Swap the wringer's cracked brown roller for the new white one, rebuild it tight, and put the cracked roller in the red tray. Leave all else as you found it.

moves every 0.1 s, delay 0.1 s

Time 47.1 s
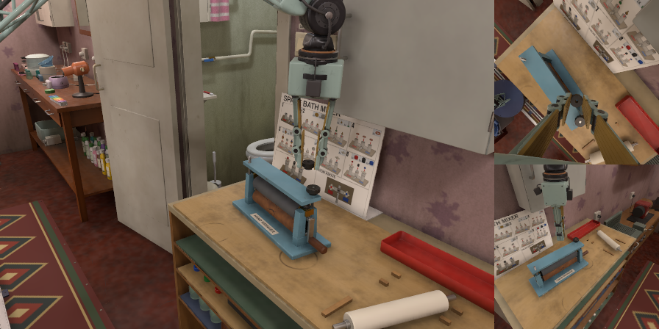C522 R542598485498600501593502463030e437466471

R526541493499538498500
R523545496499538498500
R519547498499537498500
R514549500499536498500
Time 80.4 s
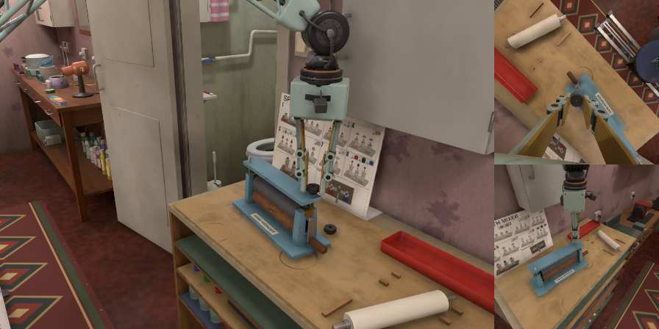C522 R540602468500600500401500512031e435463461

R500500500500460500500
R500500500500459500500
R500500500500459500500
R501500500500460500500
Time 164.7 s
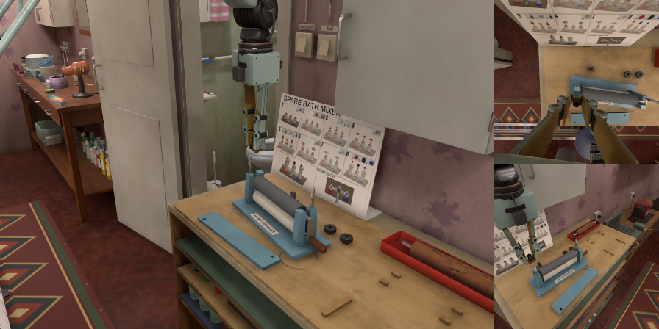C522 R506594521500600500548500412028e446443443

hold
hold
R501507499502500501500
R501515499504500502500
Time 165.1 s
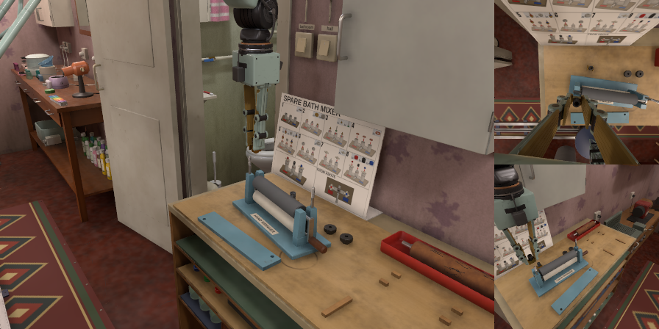C522 R505595521500600501548501412028e446443443

R502525499505500503500
R501529499505500503500
R501528499505500502500
R500521499504500501500
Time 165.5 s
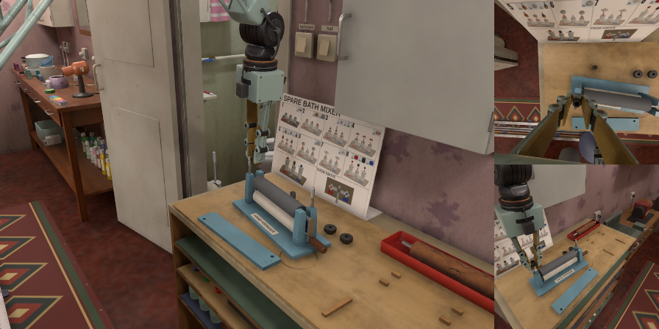C522 R506606520495600507548508413028e451447444

R500515498
R500510499
R500505500
R500502501
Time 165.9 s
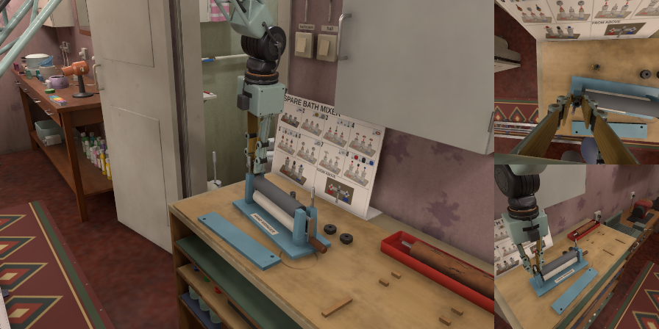C522 R506611520495599509548510413028e453449444

R499501501
R499501502
R499502502498500499500
R499503502495500498500
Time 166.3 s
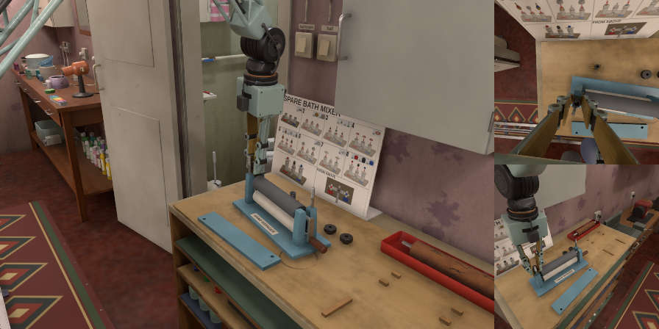C522 R506611520496600508548509413028e453449445

R499505502494500497500
R499506502495500497500
hold
hold
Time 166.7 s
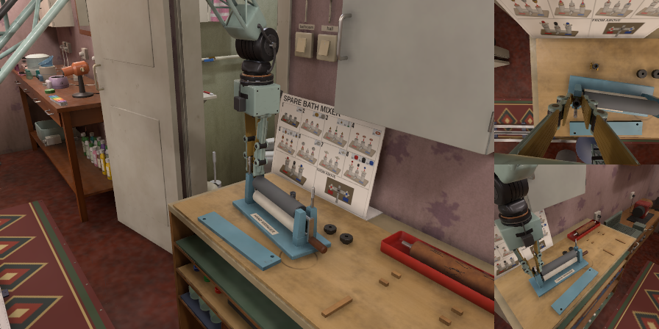C522 R505614521500600500548500412028e451452450

R500500500501500500500
hold
R500500500499500500510
hold
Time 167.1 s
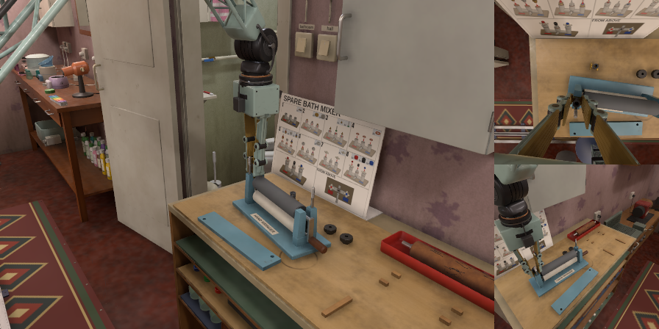C522 R506614521500600500548501412028e451452450

R500500500500500500500
hold
hold
hold
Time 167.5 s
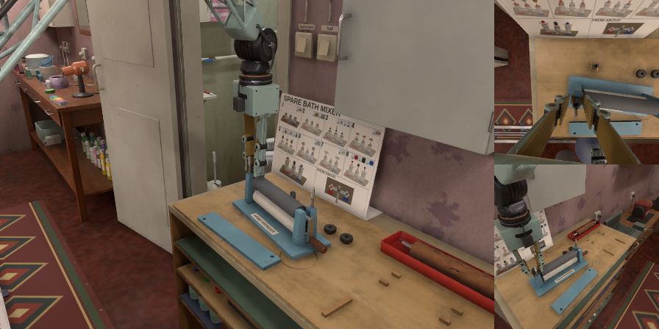C522 R505614521500600500548500412039e451452450

R500489500
R500475500
R500460500
R501455500
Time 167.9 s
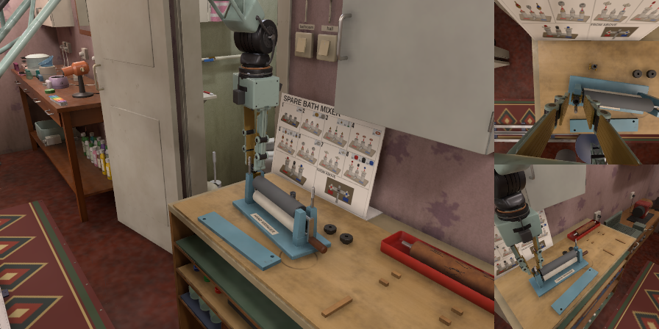C522 R505606521500600500548500412039e450449448

R504460500
R508472500
R515491501
R520507501
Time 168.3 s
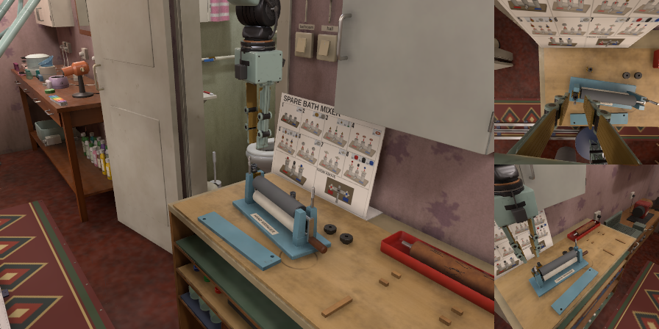C522 R509592521500600500548500412039e447444442

R527524501
R532536501
R535543501
R534545501
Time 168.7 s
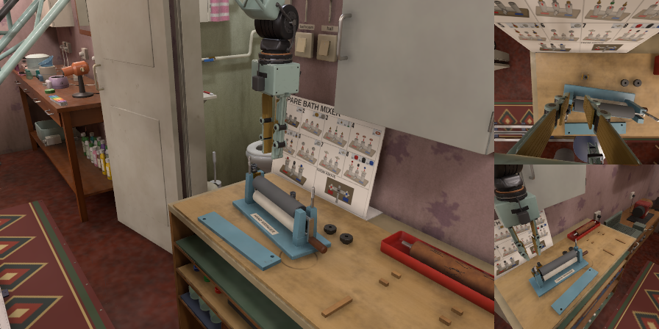C522 R522605522499600499548500412039e458455448

R530545501
R527544501
R518536501
R509525501
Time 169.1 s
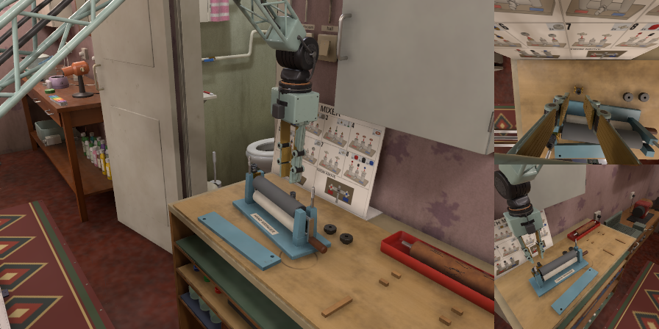C522 R532621522498600499548500412039e467466452

R503512500
hold
R500501499
hold
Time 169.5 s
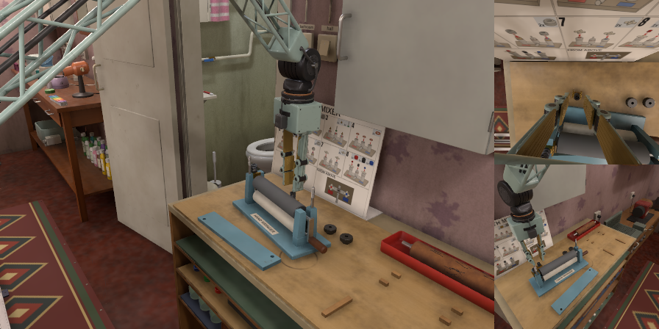C522 R534626522499600500548500412039e470470453

R500501500500501499507
R501504500500502499500
R502510500500504500500
R502519500
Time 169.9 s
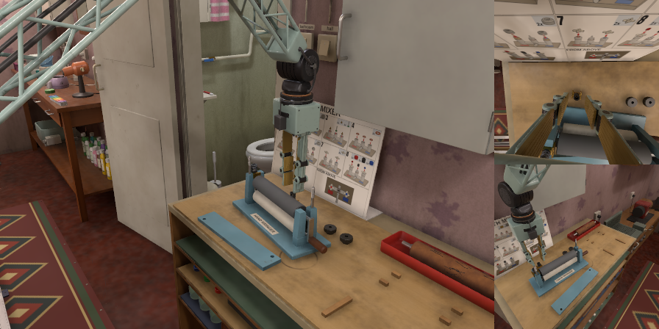C522 R534627522500600500546500411046e470470453

R501524500
R500521500
R500515500
R500508500
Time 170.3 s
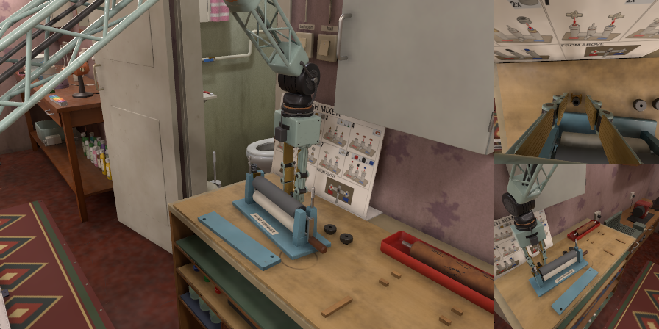C522 R534636522500600500544500410045e472475456

hold
hold
hold
R500500500500500500460
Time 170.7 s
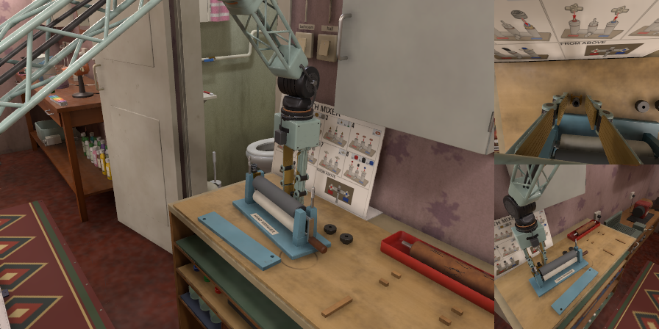C522 R534637522500600500545500410045e473476456

R500500500500500500460
R500500500500500500460
R500500500500500500465
hold
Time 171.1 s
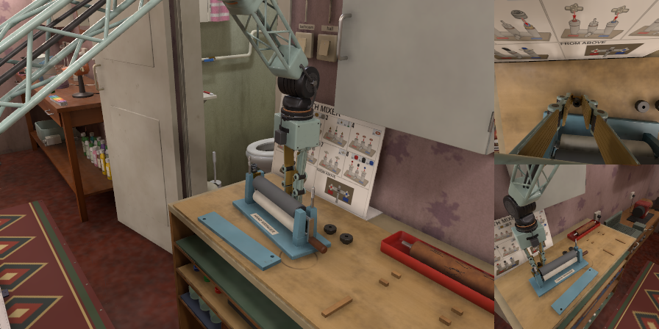C522 R534637522500600500545500410029e473476456

hold
R500498500
R500492500
R499483498
R495471493
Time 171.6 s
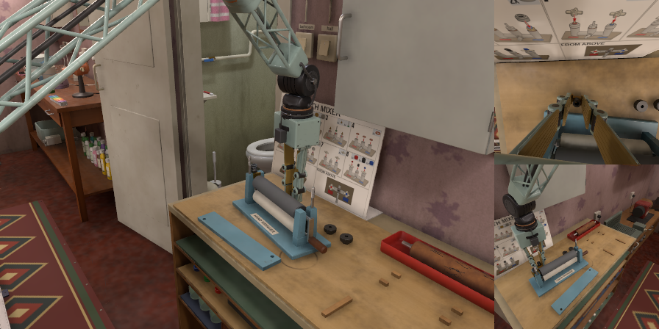C522 R534635522500600500545500410028e472475456

R492463487
R489459479
R489461472499499501500
R491464466
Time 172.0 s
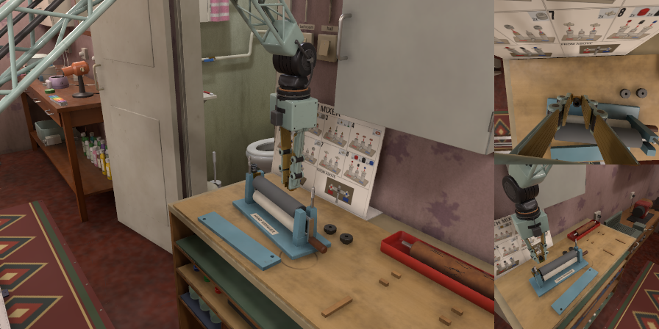C522 R530618513501600501545500411028e465459446

R494466462499499502500
R499469459
R504472456498499501500
R508475455498499501500
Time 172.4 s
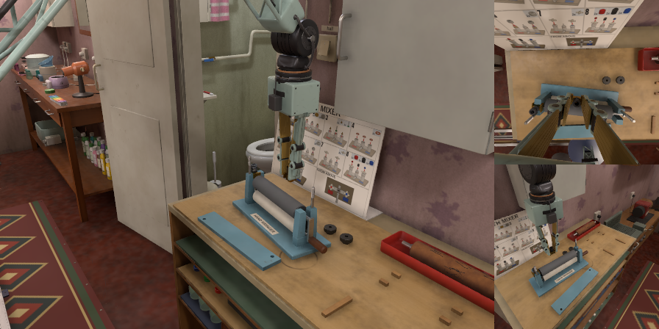C522 R529604496501600502546501411028e461446432

R510477454498499501500
R511478454
R511480456498499501500
R509485459
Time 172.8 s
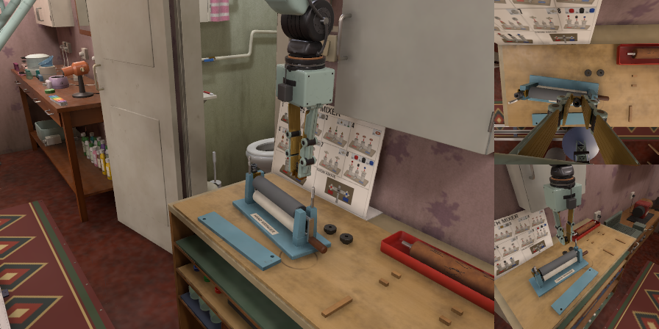C522 R533596479500600502547501412028e460439422

R507490466
R504499476
R502506485
R501507494
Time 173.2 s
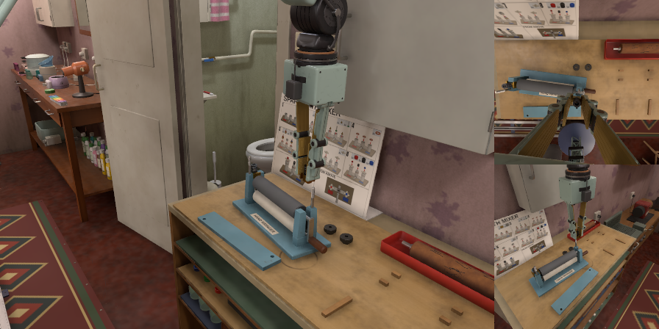C522 R536593467499600501548501412028e460435413

hold
hold
hold
R500507501499499499500
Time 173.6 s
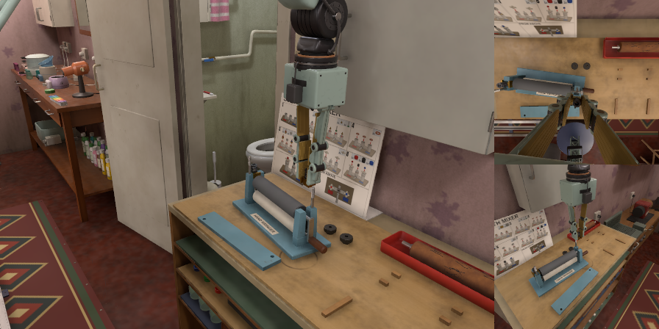C522 R536594466500600500548500412028e461435413

R499515502497499498500
R499524503495500497500
R499528502495500497500
R500527501496500497500
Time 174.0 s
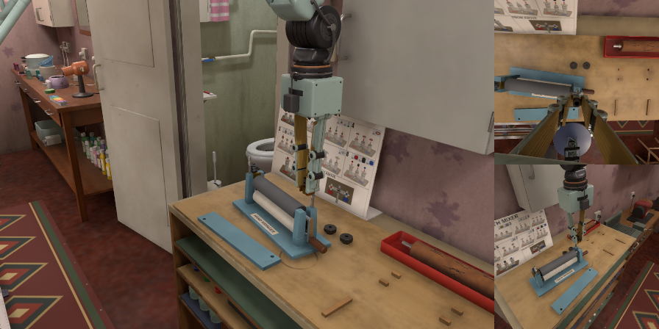C522 R535603467503600494548494413028e463440419

R499522500497500498500
R499515500
R500510500500500499500
R500505500
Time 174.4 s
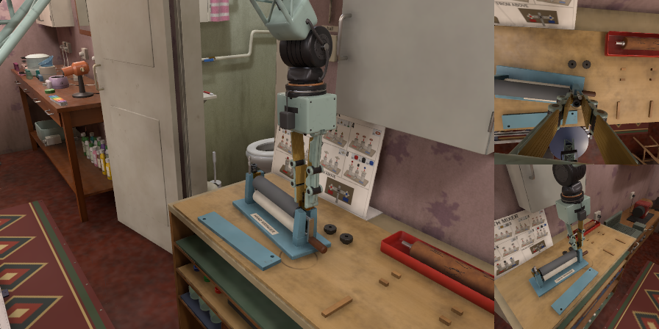C522 R535610467504600491548490413028e465443423

R500502500
R501501499
R501501498
R501502498503500501500
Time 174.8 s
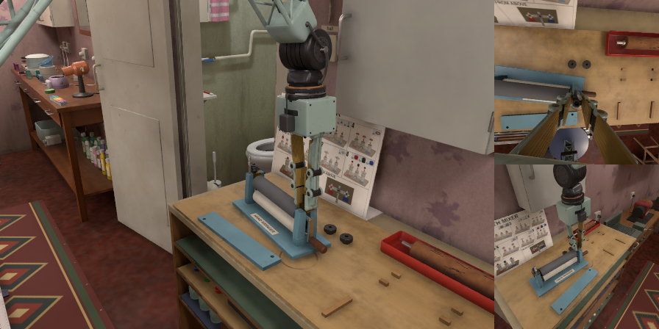C522 R535612467505600492548490413028e466443423

R501503498505500503500
R501504498506500504500
R501505499505500503500
R501503499503500501500
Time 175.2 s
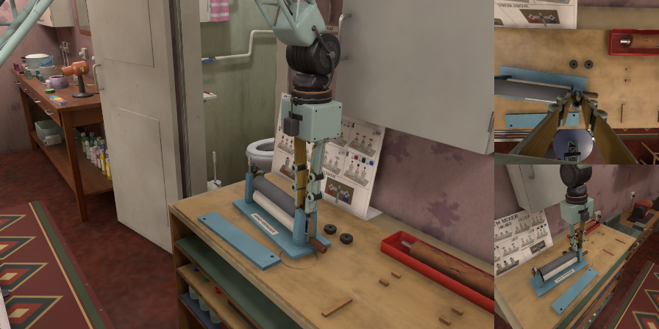C522 R536613466500600499548499412028e469444420

R500501500
hold
hold
R500500500500500500510
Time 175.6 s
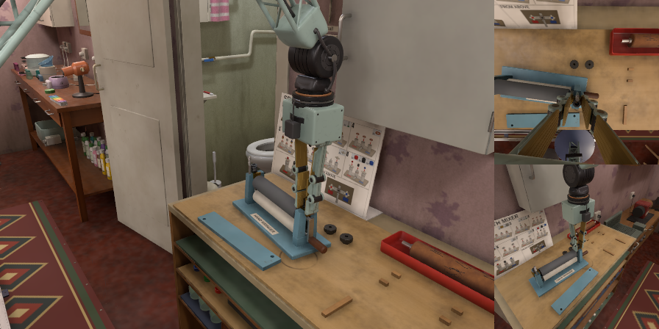C522 R536613466500600500548500412028e469444419

hold
hold
hold
hold
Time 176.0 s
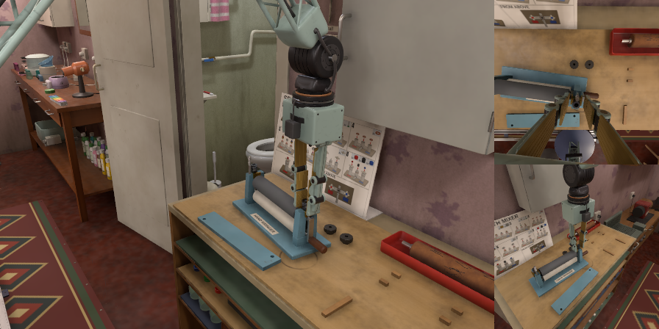C522 R536614466500600500548500412038e469443419

hold
R500488500
R500475500
R500460500
R499454500500501500500
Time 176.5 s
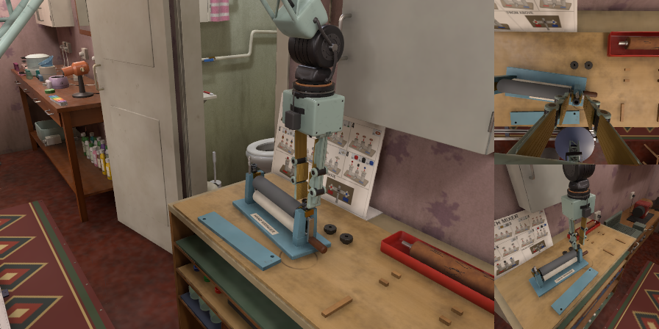C522 R536606466501600500548500412038e467441417

R495459501500505501500
R490471502500509501500
R483489505500514501500
R474503506500520501500
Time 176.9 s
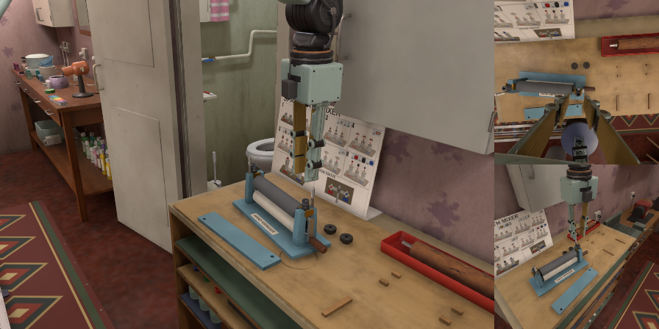C522 R532591467500600501537501407039e457432412

R467516508500527500500
R462527508499533501500
R460533509500535501500
R463535509500535501500
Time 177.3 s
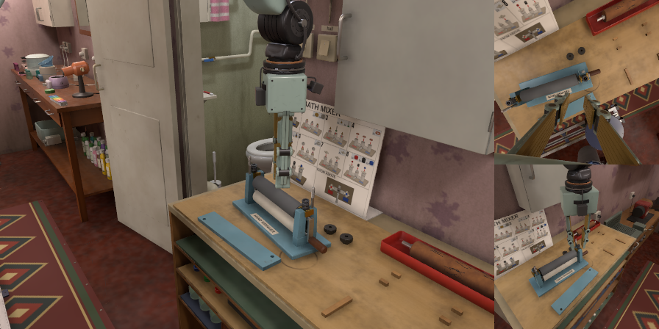C522 R518599470501600500498500400039e453431416

R463535507500536501500
R465536508501536501500
R465537507501535501500
R465538507501534501500
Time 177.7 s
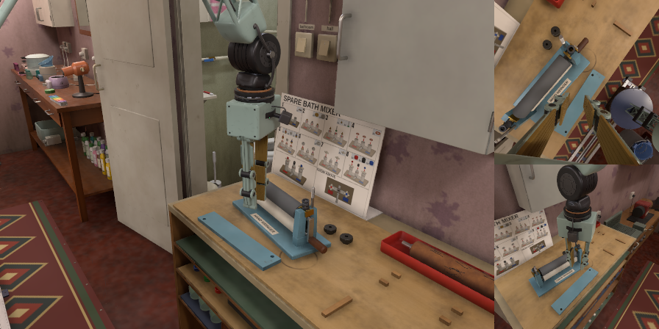C522 R501617473501600500442500418039e451436426

R472535506501528501500
R483528504501518501500
R493517502501508501500
hold
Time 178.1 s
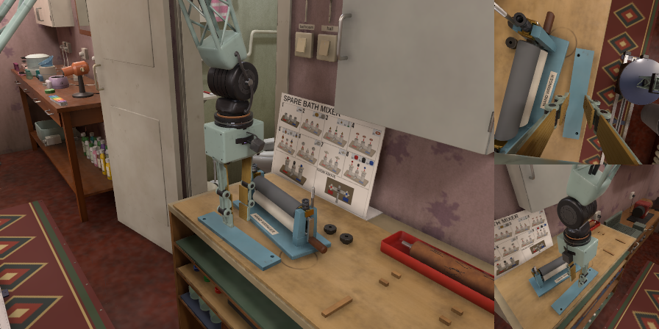C522 R493629475501600500421501439039e453441434

R500501499500500501500
hold
hold
R500508499500500500534
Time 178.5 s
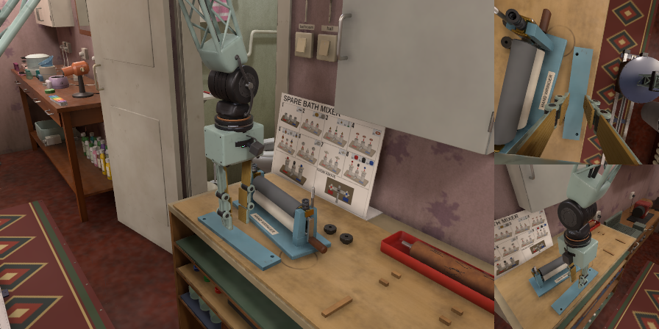C522 R493629475500600500421500439039e453441434

R500516499
R500521499
R500520500
R500516500
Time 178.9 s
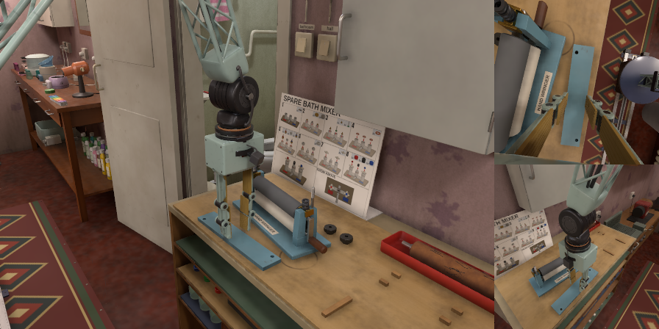C522 R493637475500600500421500439061e457446438

R500512500
hold
R500502500
hold
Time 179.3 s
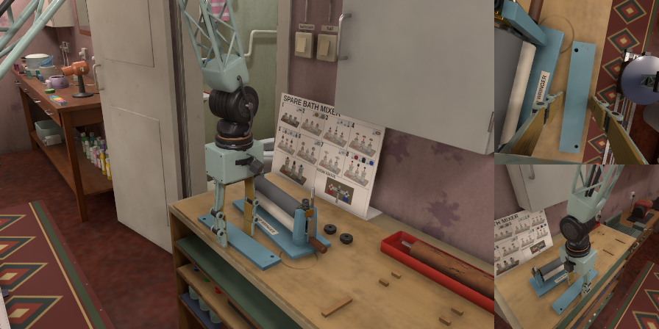C522 R493640475500600500421500439073e458448439

hold
R500499500500500500460
R500499500500500500460
R500500500500500500460
R500500500500500500460
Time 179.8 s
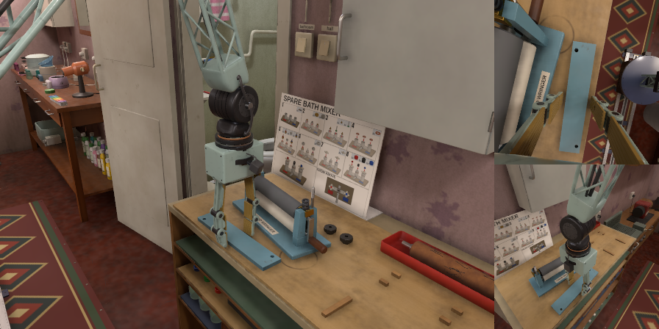C522 R493640475500600500421500439066e458448439

R500500500500500500460
R500500500500500500490
R500499500500500500490
R500491500500500500490
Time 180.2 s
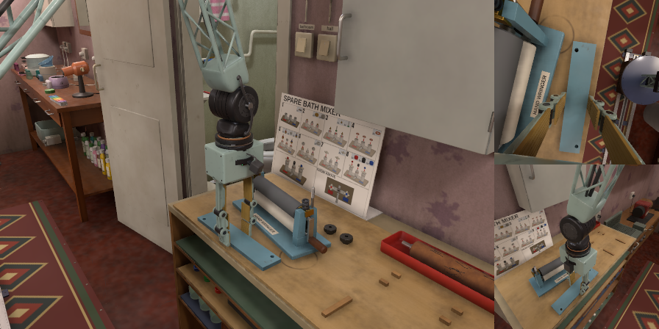C522 R493640475500600500421500439055e458448439

R501481501
R501467501500501500500
R503457502500502500500
R505449503500503500500
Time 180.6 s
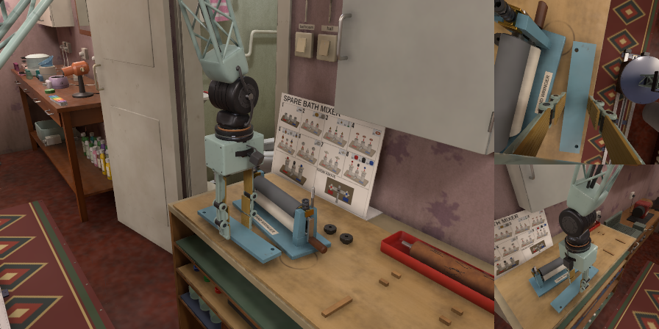C522 R493631475500600500420500440055e453441433

R508448505500504500500
R514450509500504500500
R519452512500504500500
R525458517500504501500
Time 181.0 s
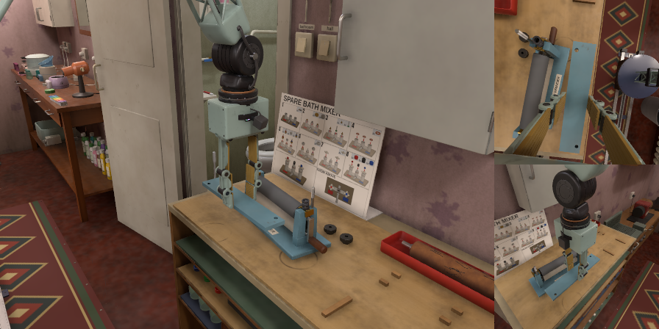C522 R497609478500600500417501444055e445431424

R531463521500504500500
R536472523500504499500
R538479524501504499500
R533489522
